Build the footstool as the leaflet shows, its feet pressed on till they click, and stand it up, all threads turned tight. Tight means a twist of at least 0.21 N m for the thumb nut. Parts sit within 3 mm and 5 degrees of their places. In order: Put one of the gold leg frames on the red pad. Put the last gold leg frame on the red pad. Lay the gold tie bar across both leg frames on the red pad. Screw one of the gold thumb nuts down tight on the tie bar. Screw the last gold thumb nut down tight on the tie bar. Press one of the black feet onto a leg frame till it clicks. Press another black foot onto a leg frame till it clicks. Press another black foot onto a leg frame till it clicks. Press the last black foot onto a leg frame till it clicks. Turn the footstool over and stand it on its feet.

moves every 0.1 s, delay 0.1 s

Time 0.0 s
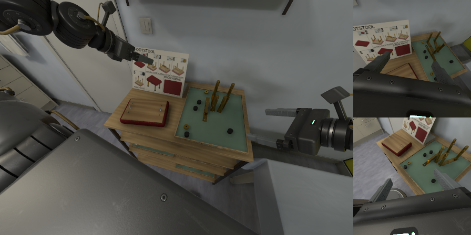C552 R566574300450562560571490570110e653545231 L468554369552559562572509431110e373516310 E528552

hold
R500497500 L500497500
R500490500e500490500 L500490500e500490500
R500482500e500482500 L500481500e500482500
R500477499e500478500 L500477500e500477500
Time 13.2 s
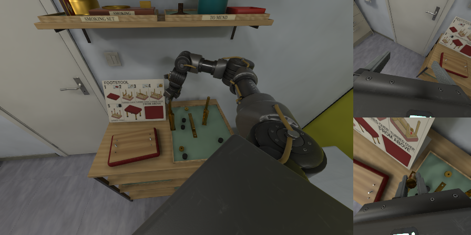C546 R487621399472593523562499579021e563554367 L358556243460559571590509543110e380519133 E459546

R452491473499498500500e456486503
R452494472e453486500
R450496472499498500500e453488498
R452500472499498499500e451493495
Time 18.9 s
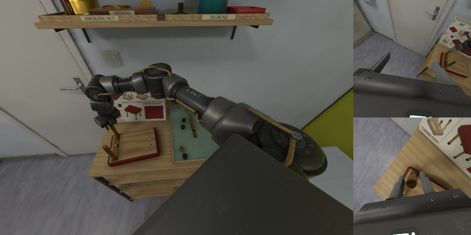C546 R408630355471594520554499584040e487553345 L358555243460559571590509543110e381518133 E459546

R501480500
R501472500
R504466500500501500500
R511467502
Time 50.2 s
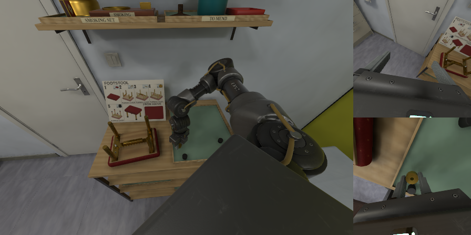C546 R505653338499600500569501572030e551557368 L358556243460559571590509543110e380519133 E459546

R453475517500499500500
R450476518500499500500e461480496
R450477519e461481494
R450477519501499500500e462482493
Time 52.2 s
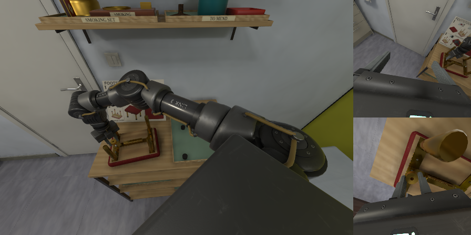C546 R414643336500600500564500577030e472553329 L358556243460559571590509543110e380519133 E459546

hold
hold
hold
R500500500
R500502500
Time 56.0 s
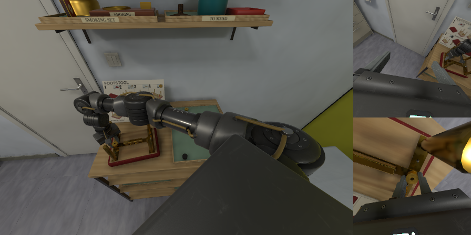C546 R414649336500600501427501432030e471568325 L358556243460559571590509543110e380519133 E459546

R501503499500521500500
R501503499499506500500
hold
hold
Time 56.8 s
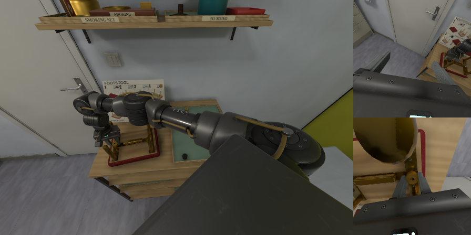C546 R414649336500600501406501465030e471568325 L358556243460559571590509543110e380519133 E459546

R500500500500500500510
R500500500500500500509
hold
hold
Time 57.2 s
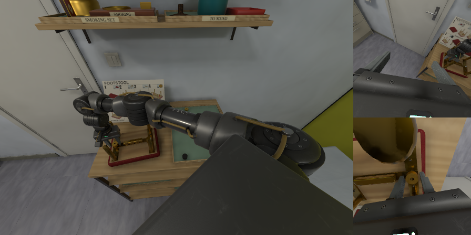C546 R414649336500600501406501465039e471568324 L358556243460559571590509543110e380519133 E459546

R500500500500498500500
R500500500500487500500
R500501499500473500500e501491504
R501502499500465500500
R502501500500457500500e501484507
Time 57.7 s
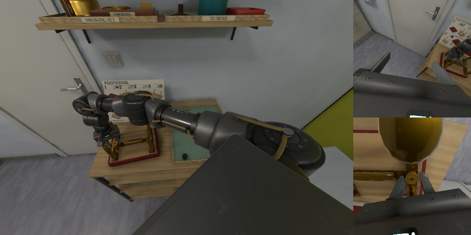C546 R414649336500600501414500449039e471567325 L358556243460559571590509543110e380519133 E459546

R500501500500451500500e501479505
R501500501500446500500
R502501500500445499500
R500499500500445500500
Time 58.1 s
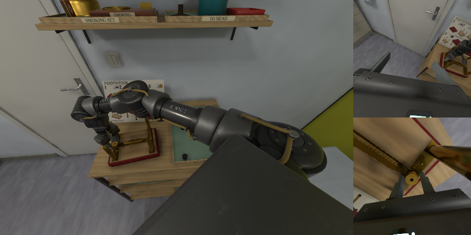C546 R414650336500600501465501406039e471560327 L358556243460559571590509543110e380519133 E459546

R500499499500444500500
R500499500500444500500
R500500500500444500500
R500500500500445500500
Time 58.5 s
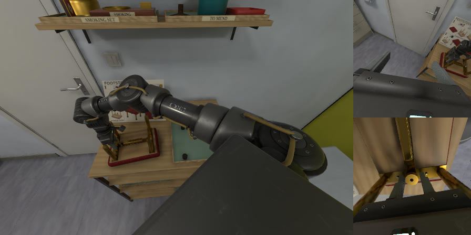C546 R414649336500600500542501409039e471555327 L358556243460559571590509543110e380519133 E459546

R500500500500445500500e500496499
R500500500500445500500e499500500
R500500500500445500500e500501500
R501500501500445500500e499499500
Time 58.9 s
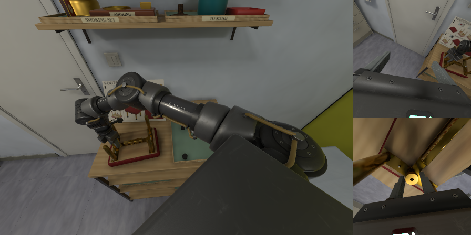C546 R414649336500600500594500465039e471553327 L358556243460559571590509543110e380519133 E459546

R500500500500444500500e499500499
R500500500500445501500e501501501
R500500499500445500500e499502500
R500499501500444500500e499500499
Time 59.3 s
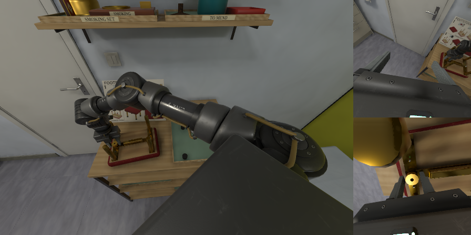C546 R414649335500600500591500541039e470553327 L358556243460559571590509543110e380519133 E459546

R501501500500443500500e499502500
R500498500500445500500e500501499
R501501499500444500500
R500500500500444500500e500500498
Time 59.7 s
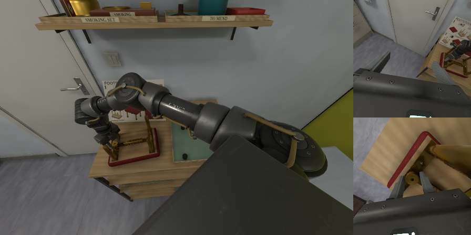C546 R414649336500600500536500593039e470554326 L358556243460559571590509543110e380519133 E459546

R500499501500445500500e500500499
R501500500500445500500e500501501
R500500500500444500500e500500499
R500500500500445500500e501501499
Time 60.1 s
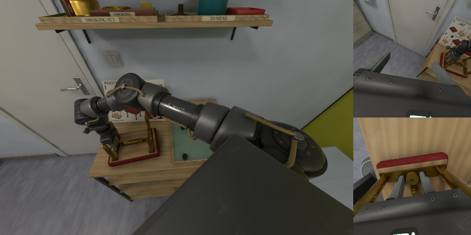C546 R414649336501600500459500591039e470553326 L358556243460559571590509543110e380519133 E459546

R500500500500446500500e499500500
R500500500500462500500
hold
hold
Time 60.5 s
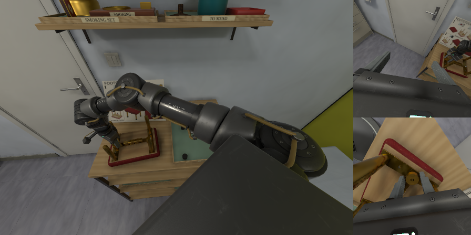C546 R414649336501600501410500543039e470553326 L358556243460559571590509543110e380519133 E459546

R501500500499500500485
hold
R501500501500500500500
R501500500
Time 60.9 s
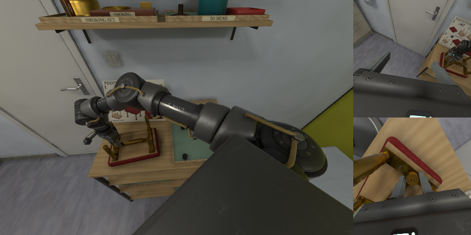C546 R414649336500600500408500540031e470553326 L358556243460559571590509543110e380519133 E459546

R501500500500502500500
R500500500500518500491
R500500500500539500500
R500500500500553500500
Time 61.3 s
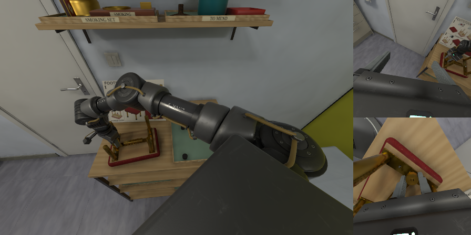C546 R414649336501600500412501548031e470554326 L358556243460559571590509543110e380519133 E459546

R500500500500557500500
R500500500500557500500
R501500500500557500500
R501500500500557500500
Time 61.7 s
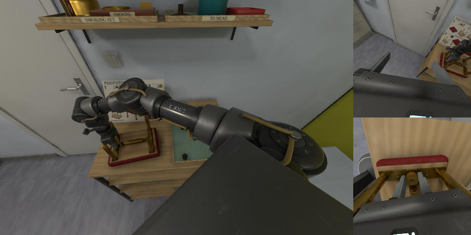C546 R414649336500600500471500596031e470558326 L358556243460559571590509543110e380519133 E459546

R501500500500557500500e501505501
R501500500500557500500e500500501
R500500500500556500500e500499500
R500500500500557500500e500499501
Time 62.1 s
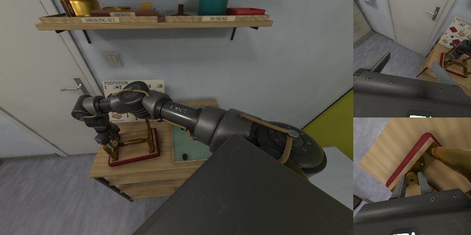C546 R414650336500600500548500588031e471561327 L358557243460559571590509543110e380519133 E459546

R500500500500557500500e501499501
R500500500500557500500e501498501
R500500500500557500500
R500500500500557500500e501499500
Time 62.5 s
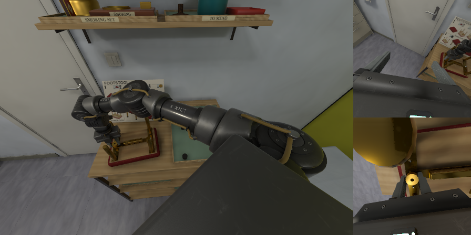C546 R414649336500600500597500526031e471560327 L358556243460559571590509543110e380519133 E459546

R500500500500557500500
R500500500500556500500e500499499
R500500500500557500500e500498500
R500500500500557500500e500497500
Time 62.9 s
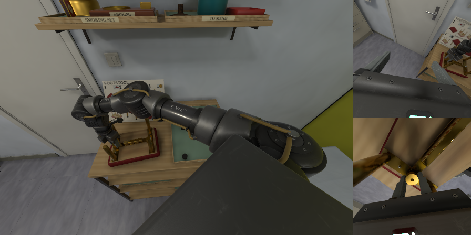C546 R414650336500600500586501449031e471561327 L358556243460559571590509543110e380519133 E459546

R500500500500557500500e500500499
R500500500500557500500e500499499
R500500500500557500500
R500500500500557500500e500500499
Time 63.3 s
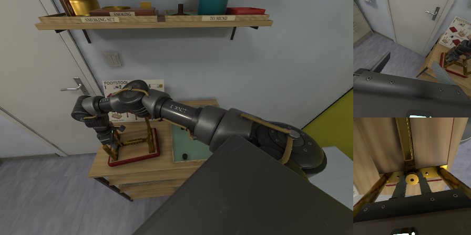C546 R414649336500600501523501403031e471560327 L358556243460559571590509543110e380519133 E459546

R500500500500558500500
R500500500500556500500e500498499
R500500500500557500500
R500500500500556500500
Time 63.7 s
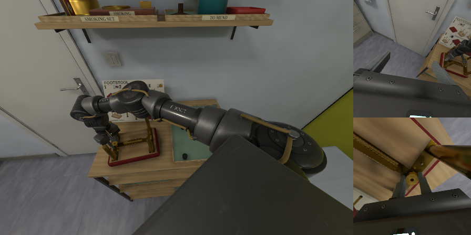C546 R414649336500600501445501416031e471560326 L358556243460559571590509543110e380519133 E459546

R500500500500556500500
R500500500500540500500
hold
R500500500500504500500
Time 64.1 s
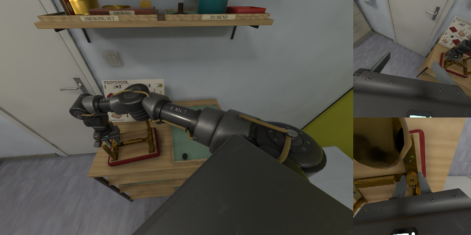C546 R414649336501600500404501472031e470563326 L358555243460559571590509543110e380519133 E459546

hold
hold
R500500500500500500510
R500500500500500500509
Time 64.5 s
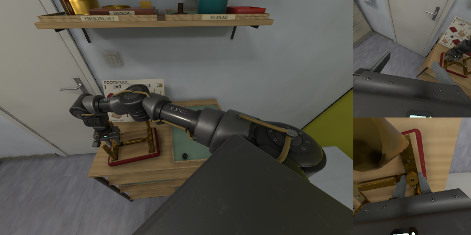C546 R414649336501600500403501476031e470563326 L358555243460559571590509543110e380519133 E459546

hold
hold
R501500500500492500500
R501500500500472500500
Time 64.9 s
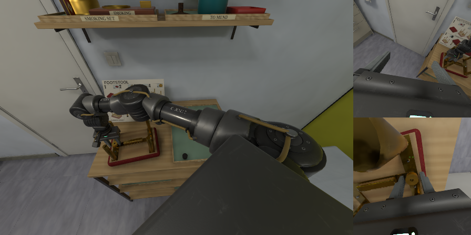C546 R414649336501600500403501476040e470563325 L358555243460559571590509543110e381519133 E459546

R500499501500454500500e501488502
R500499501500446501500
R500500500500445500500
R501500500500445500500
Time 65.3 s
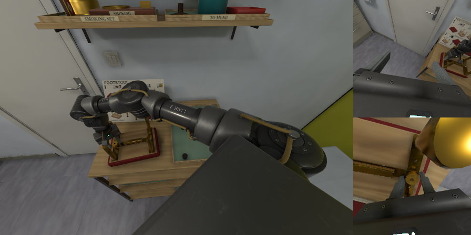C546 R414649336500600501429501430040e471560327 L358556243460559571590509543110e380519133 E459546

R500500499500446500500
R500500500500446500500
R500500500500445500500
R500499500500445500500
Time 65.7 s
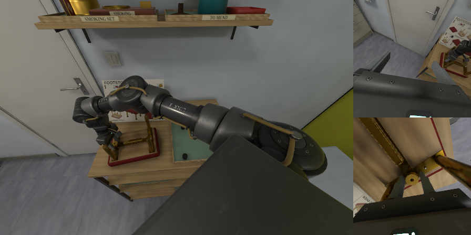C546 R414649336500600500498500400040e471556327 L358556243460559571590509543110e380519133 E459546

R500500500500445500500
R500500500500446500500e499496499
R500500500500445500500e500501500
R500500500500445500500e500501501
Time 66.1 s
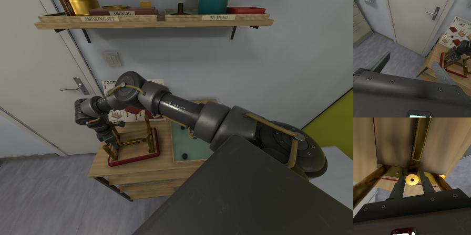C546 R414649336500600500569500427040e470553327 L358556243460559571590509543110e380519133 E459546

R500500500500445500500e500500500
R501499500500446500500e500500500
R501499500500445501500e502501502
R500500500500445501500e501501501
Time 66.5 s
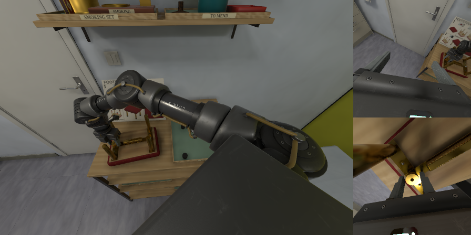C546 R414648336500600500600500496040e471552327 L358555243460559571590509543110e381518133 E459546

R501501500500445500500e500502500
R500500500500445500500
R500499500500445500500e500499499
R500500500500445500500e499502498
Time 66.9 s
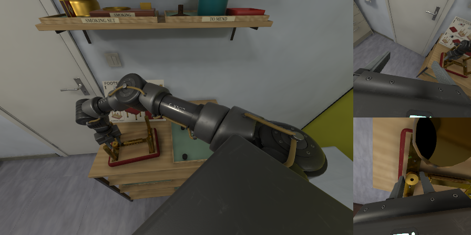C546 R414650336500600499574501567040e471554327 L358557243460559571590509543110e380519133 E459546

R500500500500446500500e500502498
R500500501500445500500e499501498
R500499500500445500500e498500499
R501500499500445500500e500501500
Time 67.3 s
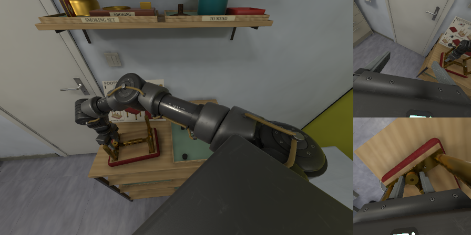C546 R414650336500600499506500600040e470554326 L358556243460559571590509543110e380519133 E459546

R500500500500445500500e499500499
R500500500500445500500e499501499
R500499500500446500500
R501499500500446500500e499498501
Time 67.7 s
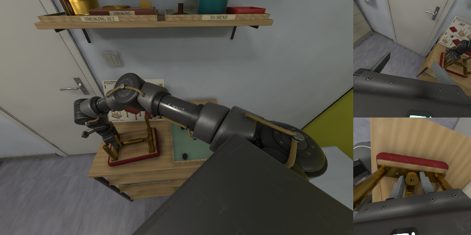C546 R414649336501600500434501575040e470553326 L358556243460559571590509543110e380519133 E459546

R501501500500453500500
R500501500500473500500
R500500500500491500500
hold
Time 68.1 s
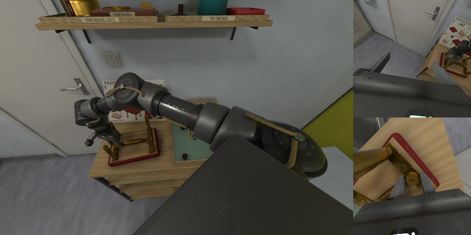C546 R414650336501600500403501524040e470553326 L358556243460559571590509543110e380519133 E459546

R501500501500501500485
R501500501
hold
hold
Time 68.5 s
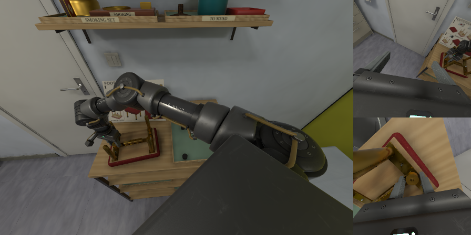C546 R414650336501600500403501523032e470553326 L358556243460559571590509543110e380519133 E459546

hold
hold
R500500500500508500490
R500500500500529500500
R500500500500547500500
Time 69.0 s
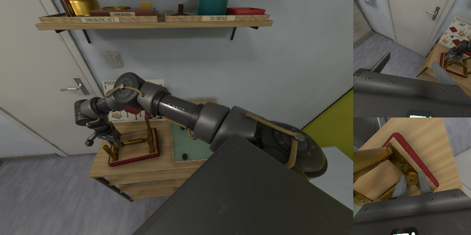C546 R414650336501600500404501527031e470553326 L358556243460559571590509543110e380519133 E459546

R500500500500555500500
R500500500500557500500
R500500500500557500500
R500500500500557500500
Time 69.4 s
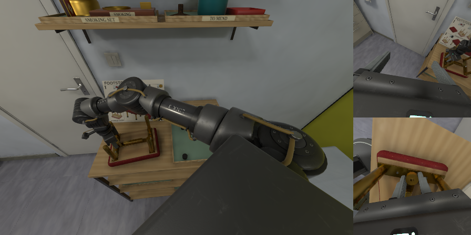C546 R414650336501600500445501583031e470558326 L358556243460559571590509543110e380519133 E459546

R500500500500557500500
R500500500500557500500e502502501
R500500500500557500500
R500500500500557500500e502498502
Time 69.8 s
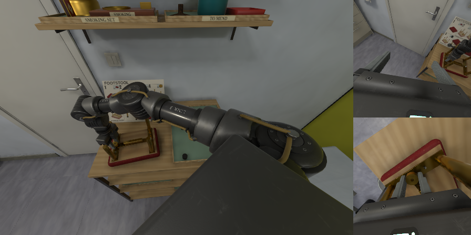C546 R414650336500600499522500598031e470561326 L358556243460559571590509543110e380519133 E459546

R500500500500556500500
R500500500500556500500e501500501
R500500500500558500500e501499501
R500500500500557500500e501498501
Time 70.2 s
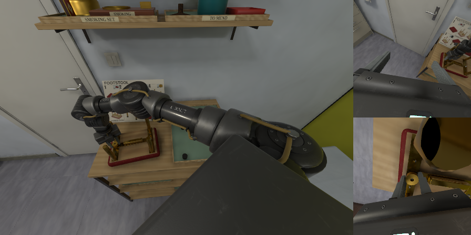C546 R414650336500600499585500552031e471561327 L358556243460559571590509543110e380519133 E459546

R500500500500557500500e501499501
R500500500500557500500e501499501
R500500500500557500500e500499501
R500500500500557500500e499500500
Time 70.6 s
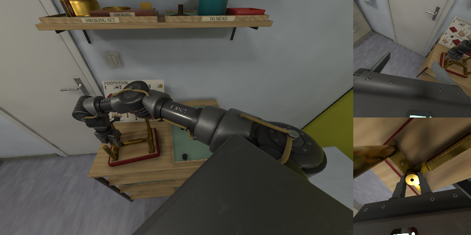C546 R414650336499600500597501475031e471561327 L358557243460559571590509543110e380519133 E459546

R500500500500558500500e500500500
R500500500500557500500e500500499
R500500500500557500500e499500499
R500500500500557500500e499500499
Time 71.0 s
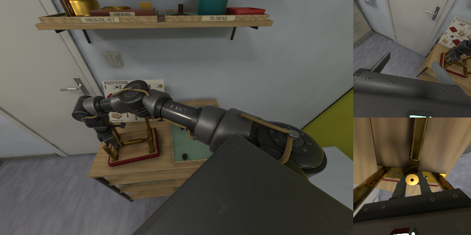C546 R414650336499600500549501413031e471561327 L358556243460559571590509543110e380519133 E459546

R500500500500556500500e499500499
R500500500500557500500e499498499
R500500500500557500500
R500500500500557500500e499501498
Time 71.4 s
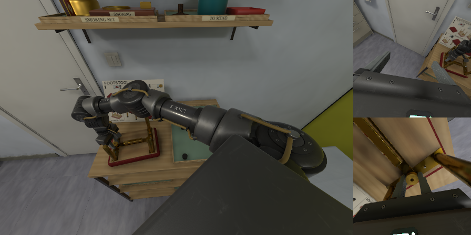C546 R414650336500600501471501404031e471560327 L358556243460559571590509543110e380519133 E459546

R500500500500558500500
R500500500500549500500
R500500500500529500500
hold
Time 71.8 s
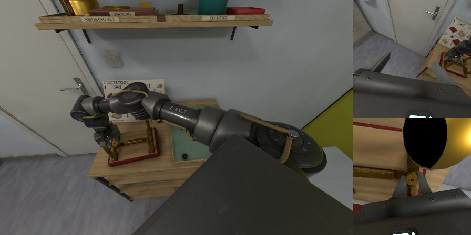C546 R414650336500600501413501451031e471562326 L358556243460559571590509543110e380519133 E459546

hold
R500500500500500500510
R500500500500500500509
hold
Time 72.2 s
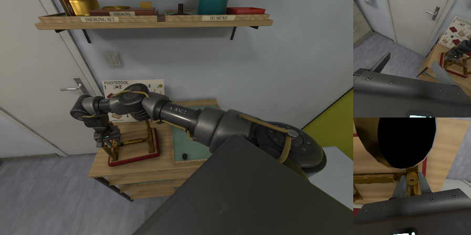C546 R414650336501600501409501459031e470562326 L358556243460559571590509543110e380519133 E459546

hold
R501499500500498500500
R501499500500482500500
R500500500500460500500
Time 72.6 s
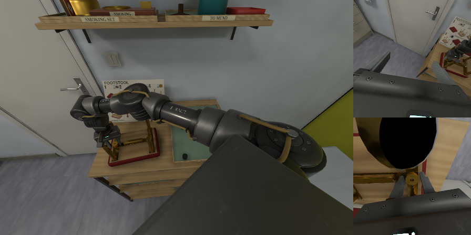C546 R414650336500600501410501456040e471562326 L358556243460559571590509543110e380519133 E459546

R500500500500446500500
R500500500500443500500
R500499501500444500500e500486502
R500500500500443500500
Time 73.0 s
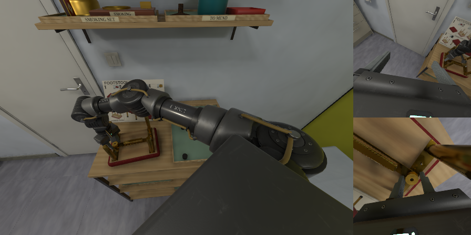C546 R414650336500600501463501407040e471559327 L358556243460559571590509543110e380519133 E459546

R501499500500443500500
R501500500500443500500
R500500500500442500500e500493499
R500500500500443500500e499498500
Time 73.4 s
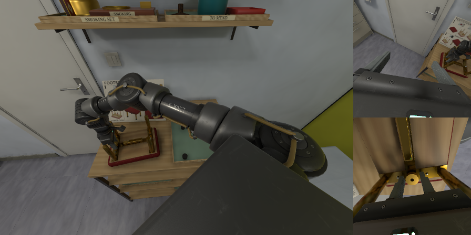C546 R414650336500600501542501409040e471554327 L358556243460559571590509543110e380519133 E459546

R500499500500444500500e500498500
R501500500500443500500e501500501
R500499500500442500500e499500500
R500500500500443500500e500501499
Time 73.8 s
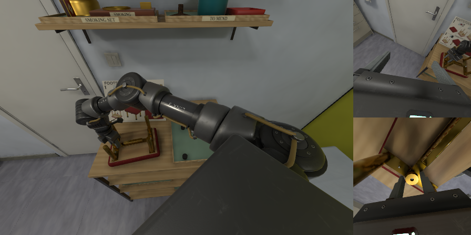C546 R414650336499600500594500466040e471554327 L358556243460559571590509543110e380519133 E459546

R500500500500442500500e501500498
R500500500500443500500e499501499
R500500500500442500500e499502499
R500499500500442500500
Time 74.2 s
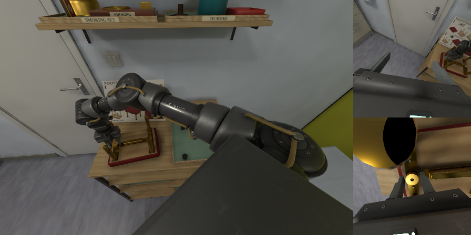C546 R414650336500600500590500545040e470554327 L358556243460559571590509543110e380519133 E459546

R501500500500442500500e500499499
R501499500500443500500e500502500
R500500499500444500500e500504499
R500500500500442500500
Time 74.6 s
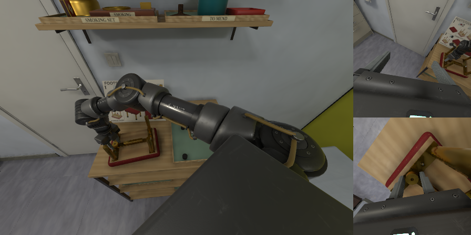C546 R414650336501600500530500596040e470554326 L358556243460559571590509543110e380519133 E459546

R500500500500442500500e499499499
R501499500500442500500e500501501
R500500500499443500500e500503500
R500500501499444500500e499500499
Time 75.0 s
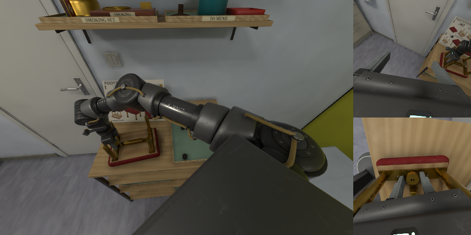C546 R414650336501600500450500587040e470554326 L358556243460559571590509543110e380519133 E459546

R500500500500444500500e500499499
R500499500500445500500
R501501500500461500500
R500499500500482500500
